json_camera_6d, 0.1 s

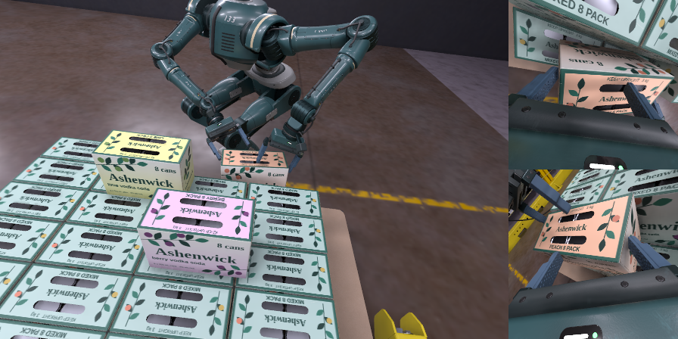R -79 -74 984, 50 83 -25, -86 45 -24, 110. L 72 -19 923, -38 75 54, -92 -28 -25, 110. Camera 1072, 9 -75 -66
{"right": {"position": [-0.079, -0.074, 0.984], "rotation": [0.085, -0.336, -0.938, -0.859, 0.452, -0.239], "gripper": 0.110}, "left": {"position": [0.072, -0.019, 0.923], "rotation": [0.039, 0.593, -0.804, -0.925, -0.283, -0.254], "gripper": 0.110}}

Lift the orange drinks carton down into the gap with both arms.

{"right": {"position": [-0.050, -0.068, 0.986], "rotation": [0.095, -0.374, -0.923, -0.805, 0.516, -0.292], "gripper": 0.110}, "left": {"position": [0.057, -0.009, 0.927], "rotation": [0.037, 0.597, -0.801, -0.906, -0.319, -0.280], "gripper": 0.110}}
